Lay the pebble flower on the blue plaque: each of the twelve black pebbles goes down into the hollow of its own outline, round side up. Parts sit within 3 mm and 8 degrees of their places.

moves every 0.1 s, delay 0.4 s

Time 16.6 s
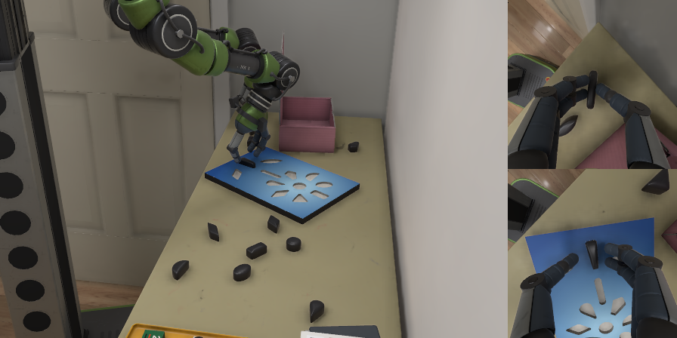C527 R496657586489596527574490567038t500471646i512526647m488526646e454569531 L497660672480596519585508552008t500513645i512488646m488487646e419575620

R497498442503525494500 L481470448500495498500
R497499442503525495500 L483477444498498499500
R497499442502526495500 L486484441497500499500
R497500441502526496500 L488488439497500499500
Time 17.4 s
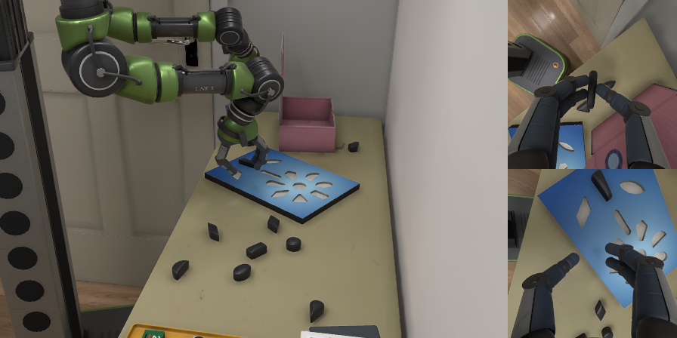C527 R495652552515594532595477522038t500472646i512527647m488527646e425577506 L487642642483597518578502563008t500513645i512488646m488487646e397576614

R497500440500526499500 L503500437498496500500
R497500439500526499500 L506501437498495501500
R497499439500526500500 L510504437498494501500
R497500439501525501500 L514506439498493501500
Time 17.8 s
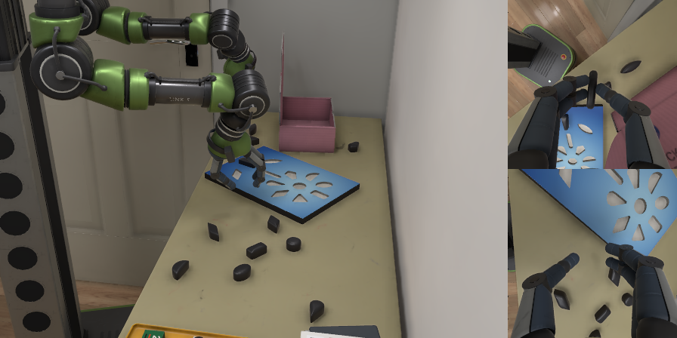C527 R495652533527592528596474494038t500472646i512527647m488527646e414576504 L486640622483597515576503565008t500513645i512488646m488487646e397576616

R498499439501525503500 L519509441499493501500
R498500439502525504500 L524511444499493502500
R499499439503525505500 L530516448499493503500
R499500440504525505500 L535520454499493503500
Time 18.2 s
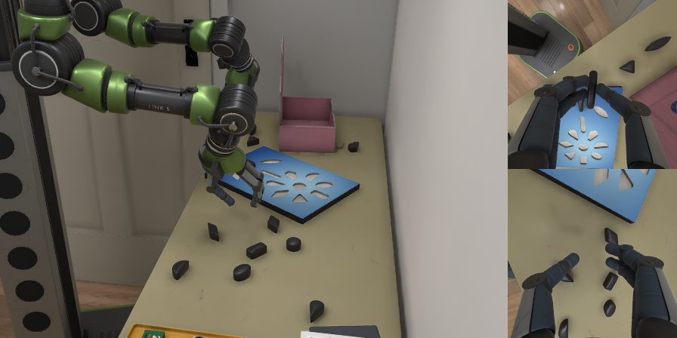C527 R494652514533592520591475467038t500472646i512527647m488527646e409575508 L489641602482598513572504569008t500513645i512488646m488487646e407577614

R498503444505523506500 L536524463500494503500
R498508449505521506500 L534526471500495503500
R497514459505516505500 L528525479
R498518470504512504500 L521523486500498502500
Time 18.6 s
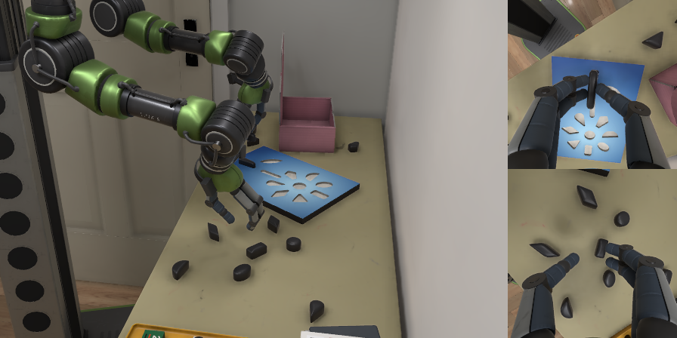C527 R494652494533593514579480443038t500472646i512527647m488527646e414576511 L498646585478597511566507575008t500513645i512488646m488487646e423574605

R498517481502508503500 L513518492
R499514490 L507513496499499500500
R499509496
hold
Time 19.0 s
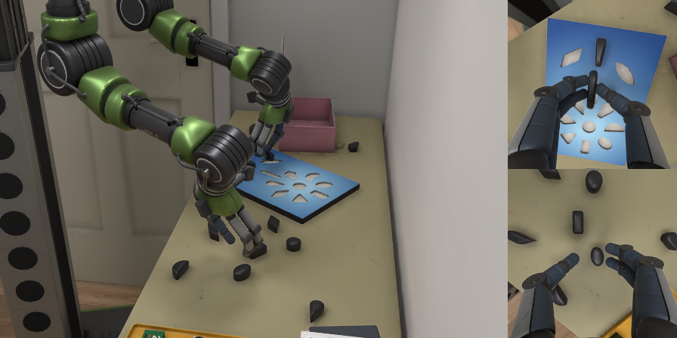C527 R494656480531594514567489427038t500472646i512527647m488527646e422576508 L508654577475596510562508578008t500513645i512488646m488487646e440568596

hold
hold
hold
R499499501
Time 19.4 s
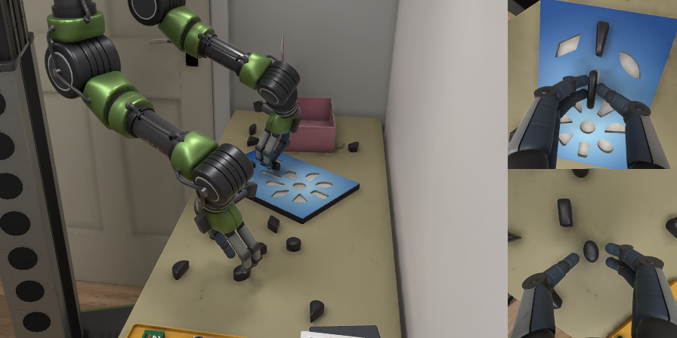C527 R494660477529595513565490424038t500472646i512527647m488527646e424577506 L510658576474596509562509578008t500513645i512488646m488487646e445565593

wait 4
R499499502 L499500502
hold
R499499502
hold
hold
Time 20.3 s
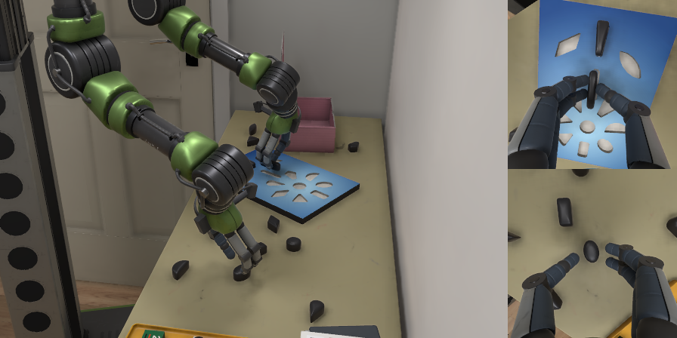C527 R494660477529595513565490424038t500472646i512527647m488527646e424577507 L510658576474596509562509578008t500513645i512488646m488487646e445565593

R499502501 L500503501500500501500
R500504502 L500506502500500502500
R500508502 L501509502
R500511501i500499500 L500510502
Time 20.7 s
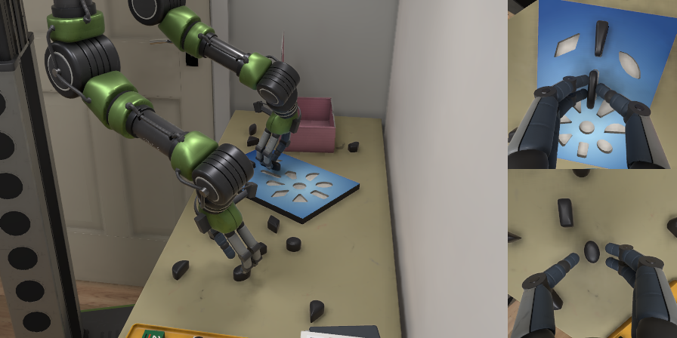C527 R494660478529595513565490424038t500472646i512527647m488527646e424577507 L510658576474596509562509578008t500513645i512488646m488487646e445565594

R499512501t500504499i500497499m500498500 L500509501500500501500
R499511500t500504500i500496500m500497500 L499507501
R499509501t500510500i500495500m500490500 L499505501
R499506501t500504500i500495500m500494500 L499504501
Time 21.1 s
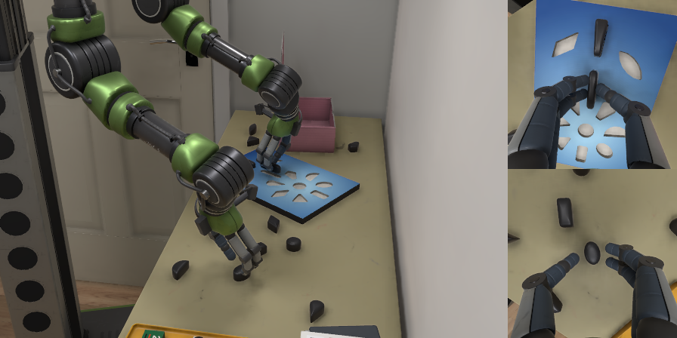C527 R494662478529595513565490424038t500472646i512527647m488527646e425577506 L511660577473596509562510578008t500513645i512488646m488487646e448563592

Rt500505500i500495500
Rt500501500i500495500m500501500
Rt500502500i500499500m500499500
R499500500t500504498i500498499m500496499 Lt500496498i500504498m500505498
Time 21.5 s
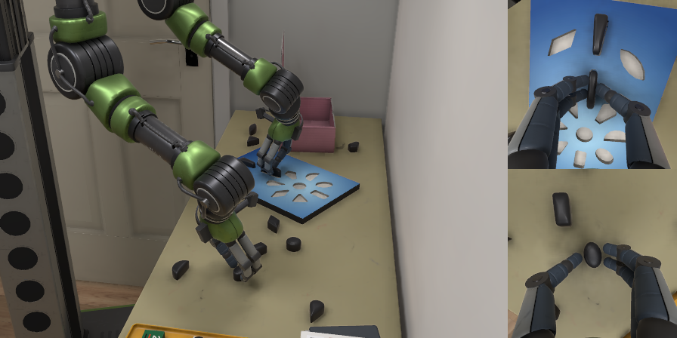C527 R494666478529595513565490424025t500479645i512522647m488520646e426577505 L511663577472595509562511578008t500513645i512488646m488487646e451561591

Rt500505498 Lt500499500i500501500m500502500
Rt500506498i500496499m500495499 Lt500501500i500499500m500499500
Rt500505499i500496499 Lt500502500i500498500m500497500
Lt500503500i500496500m500496500
Lt500504500i500496500m500495500
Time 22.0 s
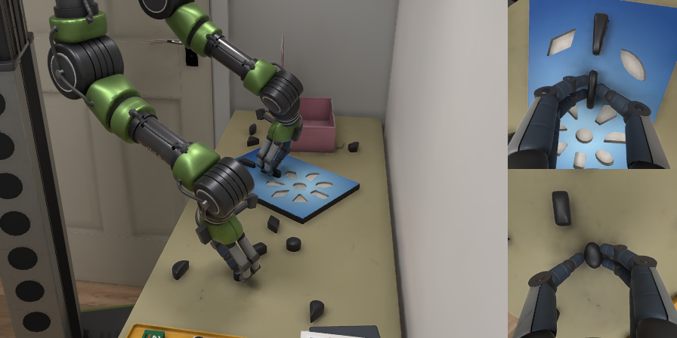C527 R494666478529595513565490424022t500481645i512519646m488520646e426577505 L511663577472596509562511578008t500513645i512488646m488488646e451561591

Lt500504500
Lt500505501
R499499501 L499498501t500507501i500496500m500496500
R499494501 L498492501t500517501i500488500m500489500
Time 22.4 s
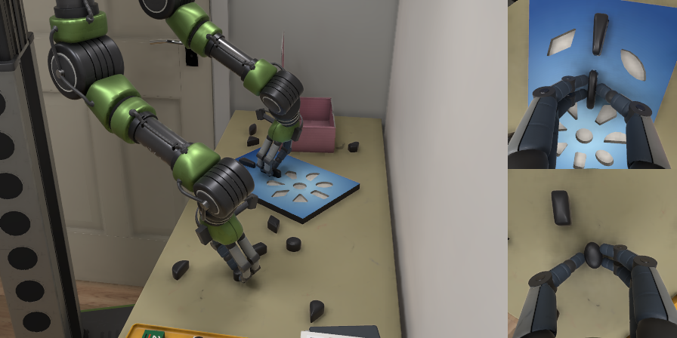C527 R494666478530595513565490424021t500481645i512519646m488520646e426577505 L511663577472596509562511578012t500514645i512485646m488485646e451561591

R500487502501501499500 L498483501t500523500i500485500m500486500
R502477506500502499500 L497470502500500499500t500516500
R505470513500503499500 L495457503t500505500m500493500
R510466524500505499500 L491444505500499499500t500498500
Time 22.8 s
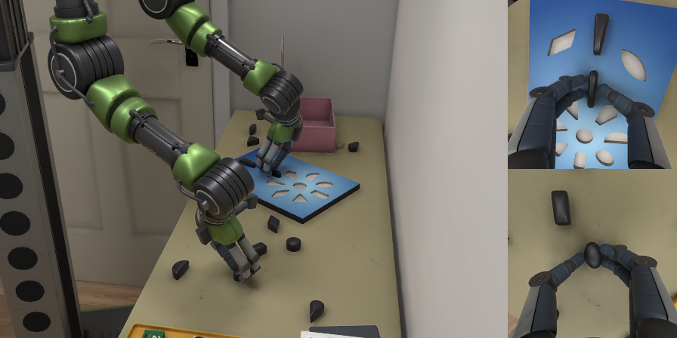C527 R494666478529595513565490424021t500481645i512519646m488520646e426577505 L511663577472596509562511578021t500519645i512481647m488481646e450561591

R517467534499508498500 L488434509501499498500
R522474543500510497500 L485429513501499497500
R525482548500511497500m500495499 L483428518501498497500
R526490551501512497500t500506498i500495498m500494498 L483429525501498497500
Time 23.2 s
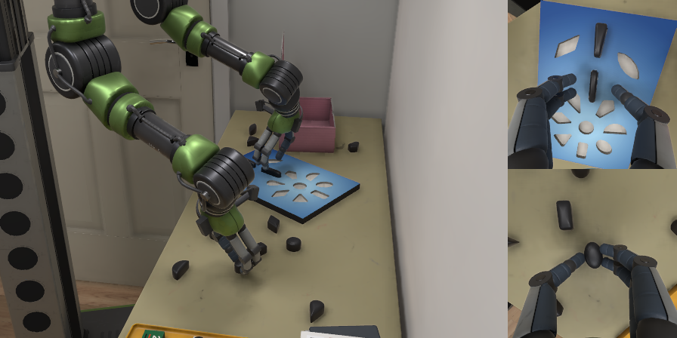C527 R495659480530594512563490423021t500481645i512519646m488520647e422577508 L510653577473596509562510578051t500537645i512468647m488468646e442567596

R527494553502512497500 L483431531501497497500
R527498554502512498500t500507498m500493498 L485435538501497496500
R528499554502512498500m500494498 L486439545501496496500
R528499554502512499500 L488443551500496496500
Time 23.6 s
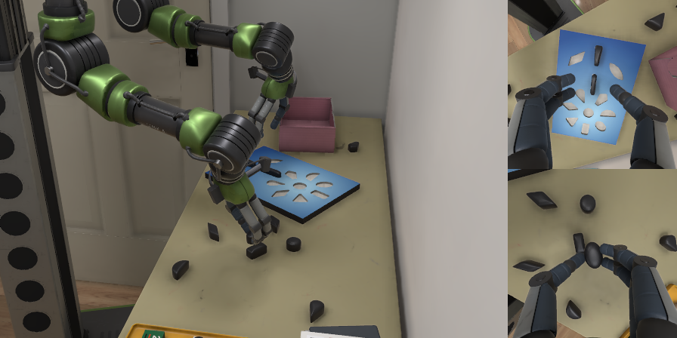C527 R503652493534594508554488417021t500481645i512519646m488520647e417576509 L506632581476597510561507579050t500535645i512467647m488467646e431572601

R528499554503512499500 L490448557500495497500
R528499554503512499500 L492453561500494497500
R529500553502513499500 L494458565500493497500
R529499553502513500500 L496463567500493497500
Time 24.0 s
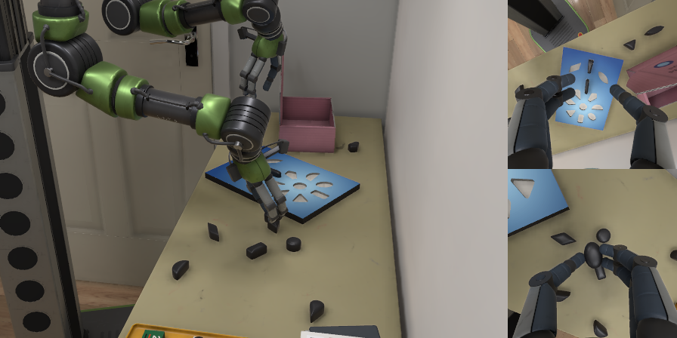C527 R512651509536593504542488410020t500481645i512519646m488519646e417576507 L502612593480598509558504581050t500535645i512467647m488467646e424574607

R529500553502512501500 L498468570500492498500
R529499554502512501500 L500472571500491498500
R529499554501512501500 L502477573500489499500
R528499554500512501500 L505482574500489499500
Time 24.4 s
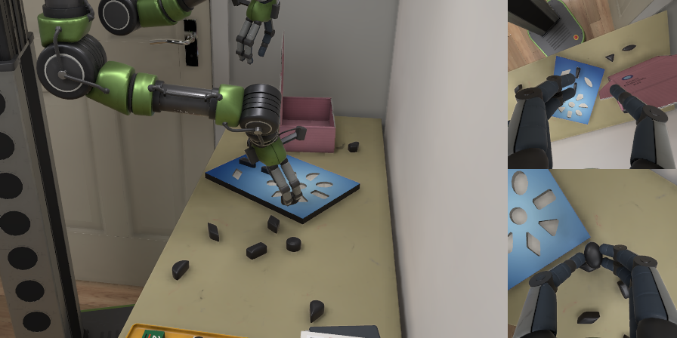C527 R521651526537593501530489405020t500481645i512519646m488519646e423577506 L500597612483598507553503585050t500535645i512467647m488467646e423575611

R528500553500512502500 L507487574500488500500
R526503549500511502500 L509493569500489501500
R523507544500510502500 L510497562500489501500
R517512534500508501500 L511501552500491501500
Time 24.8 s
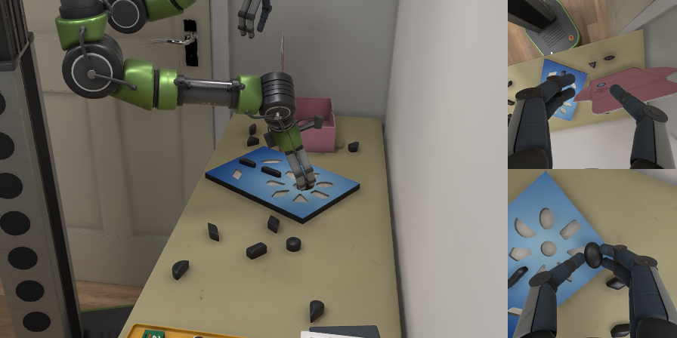C527 R530651543535594497517491402020t500481645i512519646m488519646e433576508 L501588634485599504544503590050t500535645i512467647m488467646e427574616

R512515524500506501500 L511503541501493501500
R507514514500504500500 L509504529
R503511507 L506503519501497500500
R501507503t500504499i500498500m500495499 L503502511
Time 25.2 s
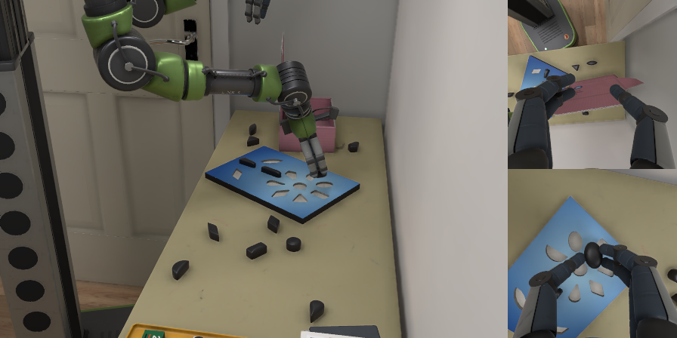C527 R539653558532594492505490401020t500481645i512519646m488519646e445574515 L504586656483599501533504594050t500535645i512467647m488467646e434571622

L501500505
hold
Ri500497499
hold
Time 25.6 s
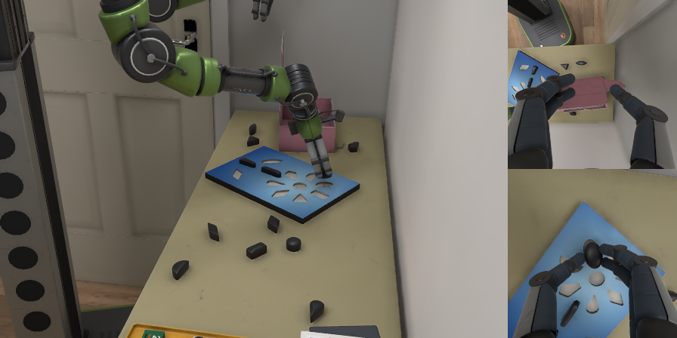C527 R541657563531595491500490401020t500481645i512519646m488519646e450573517 L507588666482598501528504596050t500535645i512467647m488467646e438570625

hold
R499499499
hold
hold
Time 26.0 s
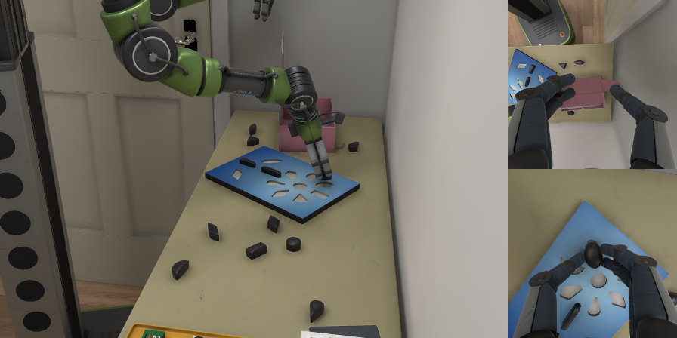C527 R541658563531595491500490400021t500481645i512519646m488519647e450572517 L507588666482598501527504596050t500535645i512467647m488467646e438570625

hold
hold
R499500498 L499499498
L499499497
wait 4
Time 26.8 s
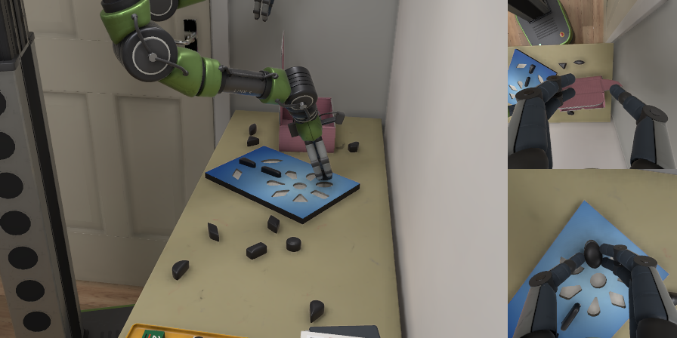C527 R541658563531595491500490400021t500481645i512519646m488519647e450572517 L507588666482598501527504596050t500535645i512467647m488467646e438570625

R500502499499500499500
R501505499498499499500
R501508500498499499500
R501509500
R500508500
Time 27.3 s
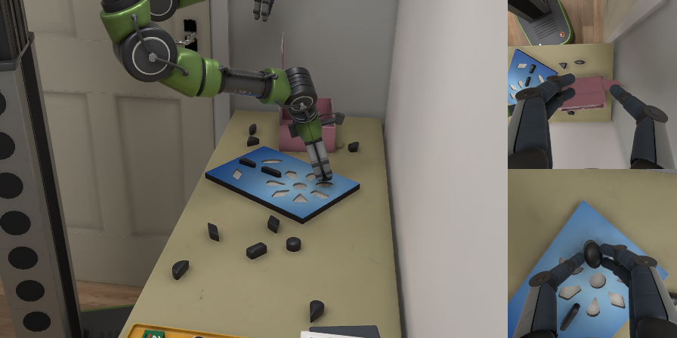C527 R541658563531594491500490401021t500481645i512519646m488519647e450572517 L507588666482598501527504596050t500535645i512467647m488467646e438570625

R499506500
R498505500
R499503500t500504499i500498500m500496499
R499502499t500501500i500499500m500499500
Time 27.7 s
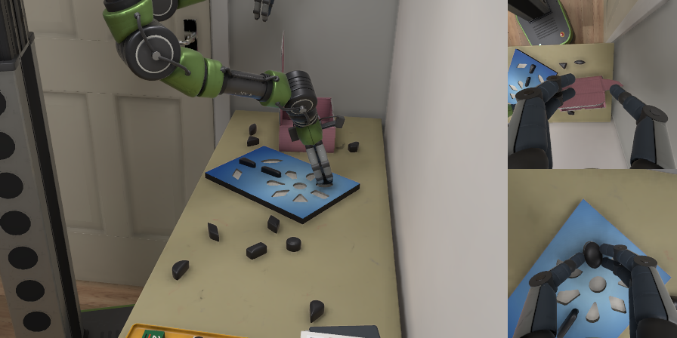C527 R542661563532594489501488401021t500481645i512519646m488519647e452572518 L507588666482598501527504596050t500535645i512467647m488467646e438570625

Rt500499500i500501500m500501500
Rt500498500i500502500m500502500
Rt500496500i500504500m500503500
Rt500495500i500505500m500504500
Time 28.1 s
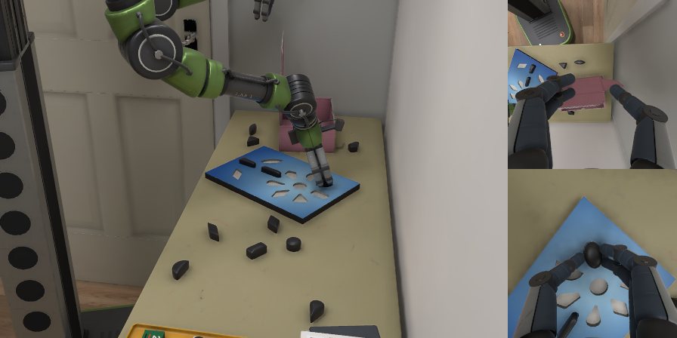C527 R542663563532594489501488401021t500481645i512519647m488520647e452572519 L507588666482598501527504596050t500535645i512467647m488467646e438570625

Rt500495500i500503500
Rt500495500
hold
Rt500496501
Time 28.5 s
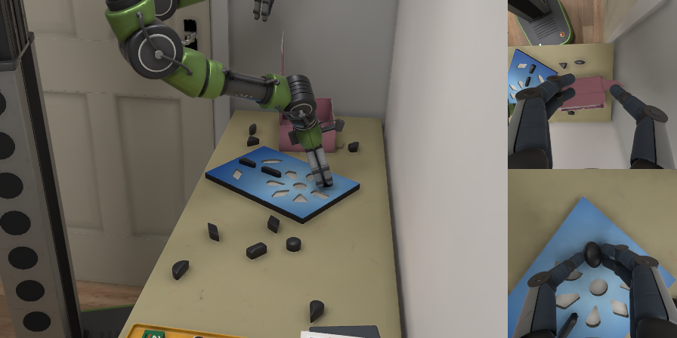C527 R542663563532594489501488401027t500479645i512522647m488523647e452572519 L507588666482598501527504596050t500535645i512467647m488467646e438570625

R499498500t500495501i500502500m500502500
R499492500t500494501
R498485498500501499500i500502500
R493475491501505499500t500499500
R486471482503511499500t500501500i500501500
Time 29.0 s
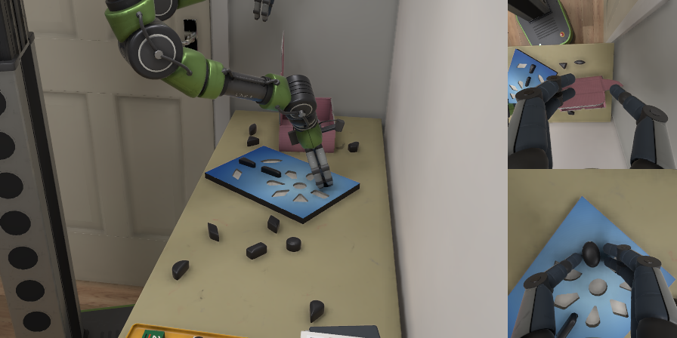C527 R542663563532594489501488401032t500475645i512524647m488525647e452572519 L507588666482598501527504596050t500535645i512467647m488467646e438570625

R476475467505521499500t500502500
R467484455507530499500
R461493446507536499500
R458497443506538500500
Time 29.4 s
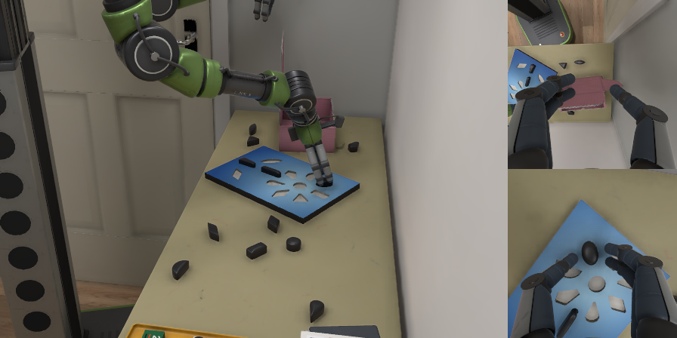C527 R541658562533594489498489401039t500470646i512526647m488526647e447573516 L508588666482598501527504596050t500535645i512467647m488467646e438570625

R457499442504540502500
R458499443502540504500
R461501446500538505500
R465505452499534505500
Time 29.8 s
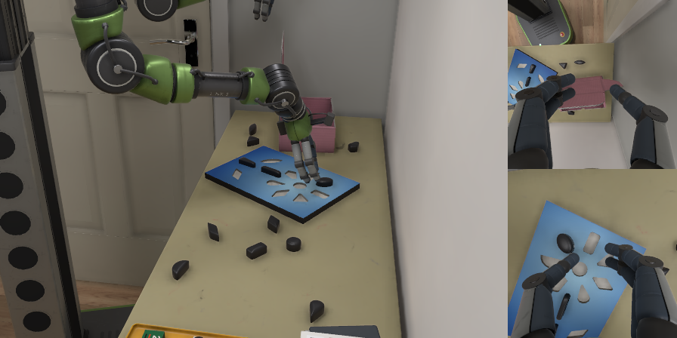C527 R531653548529595486468496406037t500472646i512526647m488526647e429576508 L507588666482598501527504596050t500535645i512467647m488467646e438570625

R473512463498527504500
R480517474498520503500
R488518484499512502500
R493516491
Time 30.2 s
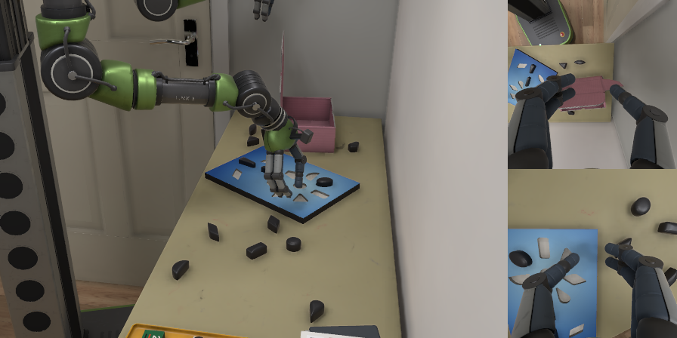C527 R518653530517596478432495427037t500472646i512526647m488526647e416576503 L507588666482598501527504596050t500535645i512467647m488467646e438570625

hold
hold
hold
hold
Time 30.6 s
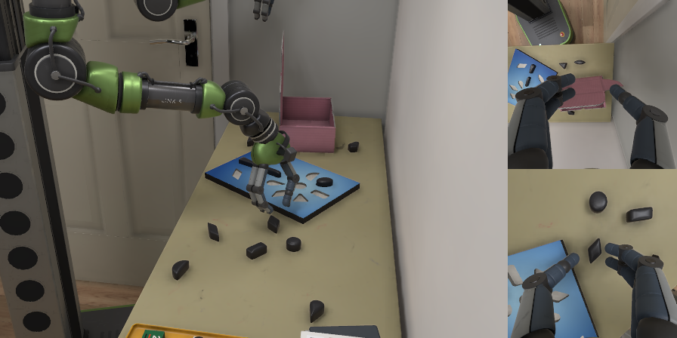C527 R512658521509596474418492443037t500472646i512526647m488526647e414576503 L507588666482598501527504596050t500535645i512467647m488467646e438570625

hold
hold
hold
R500505500
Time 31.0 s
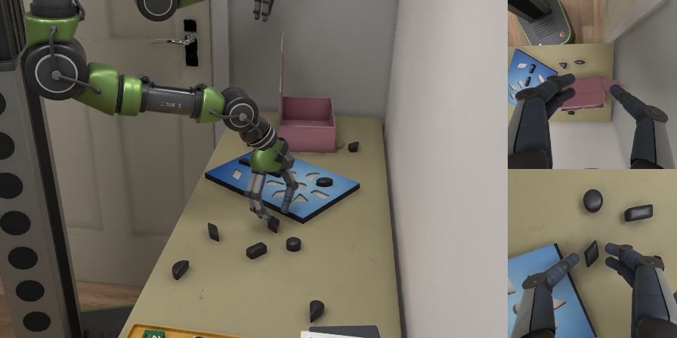C527 R511660521508596474417492444037t500472646i512526647m488526647e414576503 L507588666482598501527504596050t500535645i512467647m488467646e438570625

R500510500499500501500t500501500i500499500m500498500
R500514500t500505499i500497499m500496499
R500515500t500504500i500496500
R500513500t500505500i500495500m500494500
R499509500t500504500i500496500
R499505500t500505500i500495500m500496500
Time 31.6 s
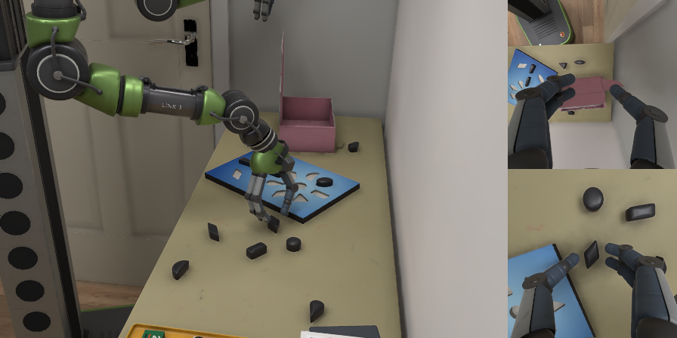C527 R511663521507596473417491444035t500473646i512526647m488525647e415576503 L507588666482598501527504596050t500535645i512467647m488467646e438570625

Rt500505500i500495500m500495500
Rt500505500i500495500m500495500
Rt500501500i500499500m500499500
Rt500504499i500498499m500497499
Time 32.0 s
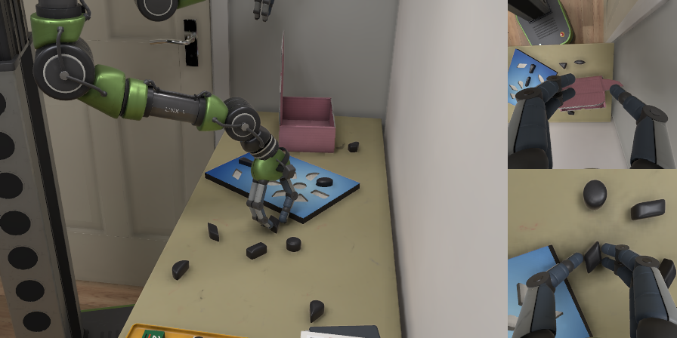C527 R512666521507596473417491444024t500479645i512521646m488520647e417576504 L507588666482598501527504596050t500535645i512467647m488467646e438570625

Rt500507497i500495498m500495498
Rt500508497m500494498
R499499499t500508497i500494498m500493498
R499492499
R499484500
R500471502501496500500
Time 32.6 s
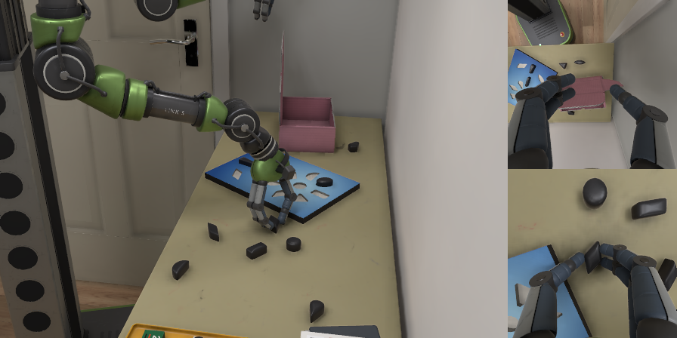C527 R512666521507596473417491444020t500481645i512518646m488518647e417576504 L507588666482598501527504596050t500535645i512467647m488467646e438570625

R500462505502491500500
R501462510503478501500
R501468517505466502500
R502479522506457502500
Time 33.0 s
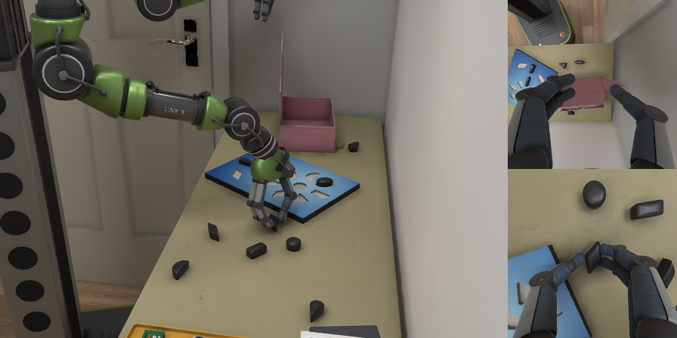C527 R511664521507596473418491444019t500482645i512518646m488518647e415576503 L507588666482598501527504596050t500535645i512467647m488467646e438570625

R503488525506452501500
R504494526505450500500
R504497526505450499500
R503498526504450498500
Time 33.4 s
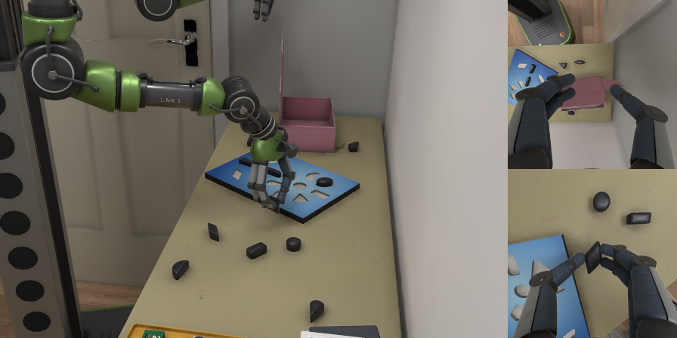C527 R512653524511597479434491426019t500482645i512518646m488518647e412576503 L507588666482598501527504596050t500535645i512467647m488467646e438570625

R503499526503450498500
R503499526502449497500
R503499526501449497500
R503499526500450497500
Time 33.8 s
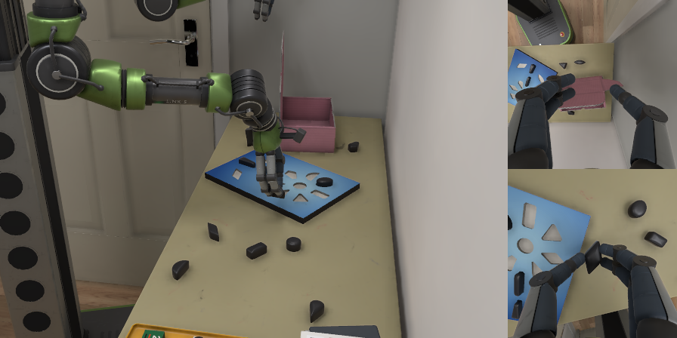C527 R513651533518598492481495402019t500482645i512518646m488518647e417576505 L508588666482598501527504596050t500535645i512467647m488467646e438570625

R503499526500451496500
R503500524499453496500
R502503522499458496500
R501510517499466497500
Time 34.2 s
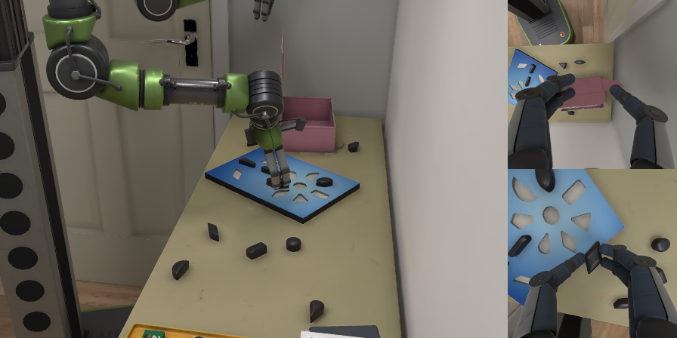C527 R514651541522597505535497407019t500482645i512518646m488518647e426577506 L507588666482598501527504596050t500535645i512467647m488467646e438570625

R500517513499476498500
R500518508500485499500
R500516503
R500509501
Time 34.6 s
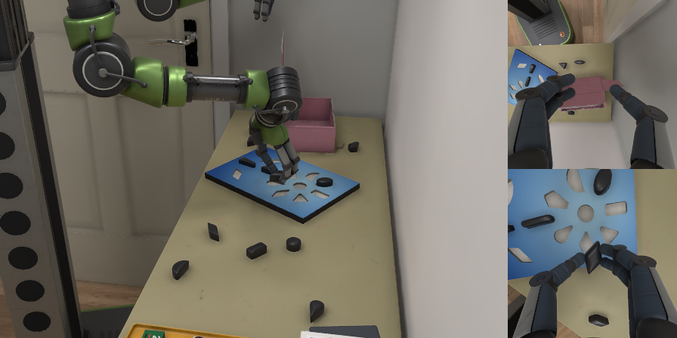C527 R515652549522596515576493435019t500482645i512518646m488518647e436576509 L508588666482598501527504596050t500535645i512467647m488467646e438570625

R499505500
hold
hold
hold
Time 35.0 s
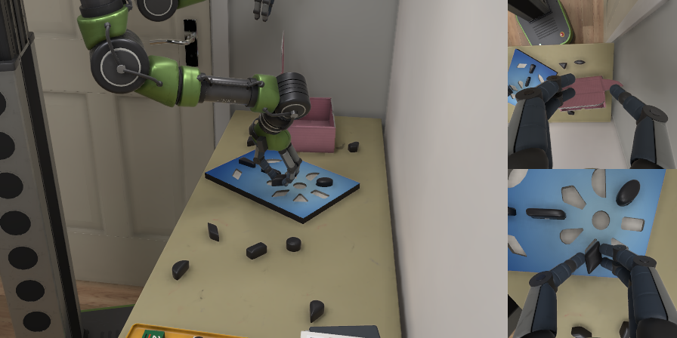C527 R516657552520596518586492449019t500482645i512518646m488518647e440575510 L507588666482598501527504596050t500535645i512467647m488467646e438570625

hold
hold
R499503499498500498500
R499506499497500497500
R499509499497500497500
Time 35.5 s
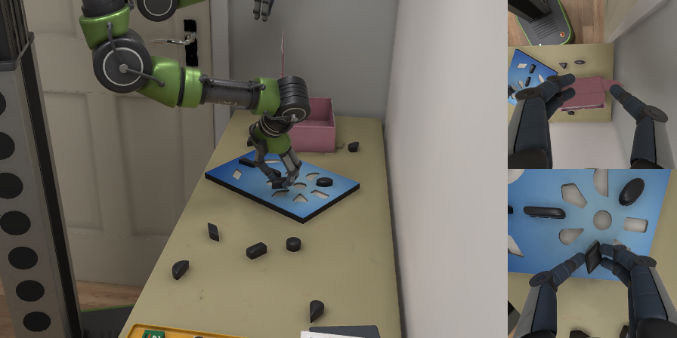C527 R516658552520596518586492449019t500482645i512518646m488518647e440575510 L507588666482598501527504596050t500535645i512467647m488467646e438570625

R499510499498500497500
R499509500
R499507500
R499505500
R499504499t500505499i500495499m500494498
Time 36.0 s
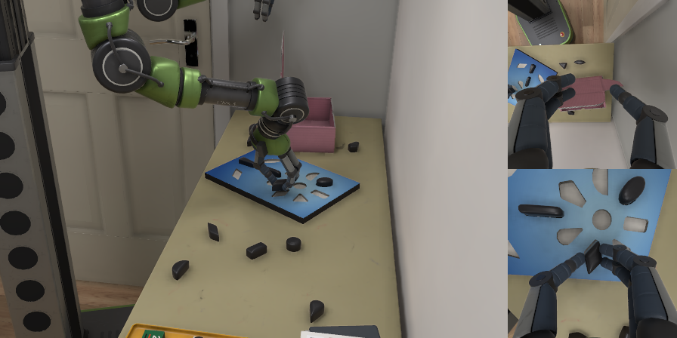C527 R516660552523596516585488449019t500482645i512518646m488518647e440575511 L507588666482598501527504596050t500535645i512467647m488467646e438570625

Rt500502500i500498500m500498500
Rt500499500i500501500m500501500
Rt500498500i500502500m500502500
Rt500496500i500503500m500503500
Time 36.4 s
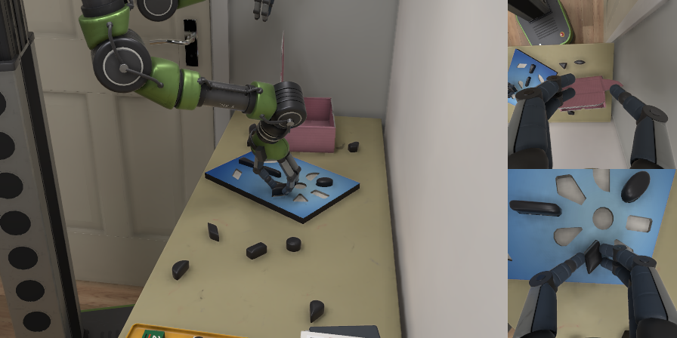C527 R516663552524596515585487449019t500482645i512518646m488518647e440575511 L507588666482598501527504596050t500535645i512467647m488467646e438570625

Rt500495500i500504499m500504499
Rt500493501i500504500m500505500
Rt500492501m500503500
Rt500492501
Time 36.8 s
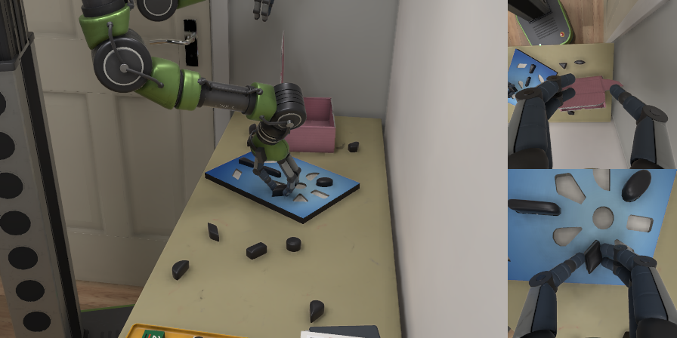C527 R516663552524596515585487449022t500481645i512520647m488520647e440575511 L507588666482598501527504596050t500535645i512467647m488467646e438570625

Rt500492501
R498500500
R498495500
R498487500
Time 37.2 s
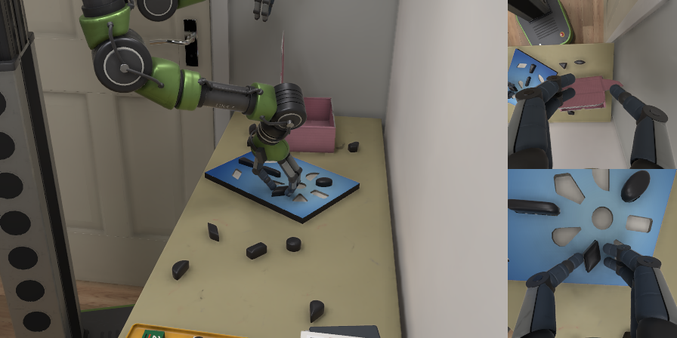C527 R516663552524596515585487449030t500477645i512524647m488524647e440575511 L507588666482598501527504596050t500535645i512467647m488467646e438570625

R499475500t500497501
R498464501t500502501
R497453503t500504500
R496444505501500499500
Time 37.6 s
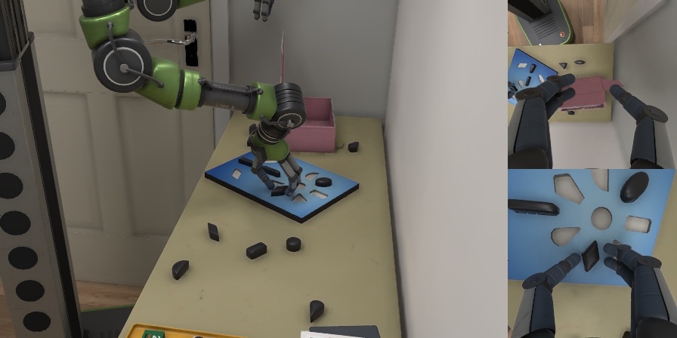C527 R516662552524596515585487449036t500471645i512524647m488525647e440575511 L507588666482598501527504596050t500535645i512467647m488467646e438570625

R494440508502500499500
R492439510503500498500
R490443514503500499500
R488450516503501499500
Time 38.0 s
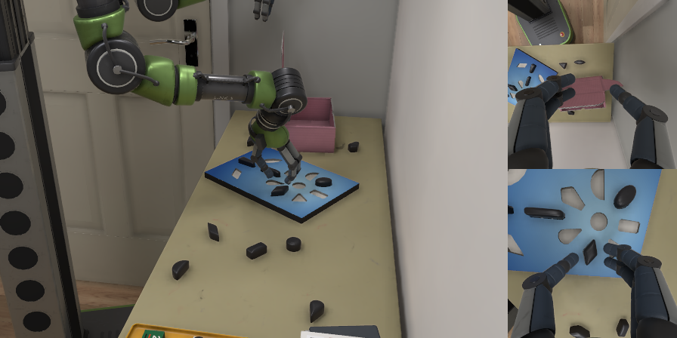C527 R515651552524596515585487449034t500473646i512524647m488525647e436576509 L507588666482598501527504596050t500535645i512467647m488467646e438570625

R488461518503501500500
R488472518503500500500
R490482515
R492490511502500501500
